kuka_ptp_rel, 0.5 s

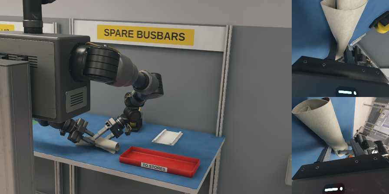R joints 72 8 -109 57 -54 50 69, 457 -11 928, -57 58 -58, -71 0 71, 60. L joints 49 31 -107 113 16 -46 -3, 455 16 924, 58 -57 -58, 71 -1 71, 23. Torso joints 881. Base. Camera -820 -798 1514, 89 38 -23, 40 -92 4

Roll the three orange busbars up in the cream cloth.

R: PTP_REL {A1 -0.47, A2 5.15, A3 4.77, A4 10.92, A5 2.40, A6 -13.16, A7 1.11}
R: GRIP(61.9)
L: PTP_REL {A1 4.88, A2 -0.24, A3 2.68, A4 0.14, A5 -18.87, A6 0.63, A7 20.19}
L: GRIP(11.4)
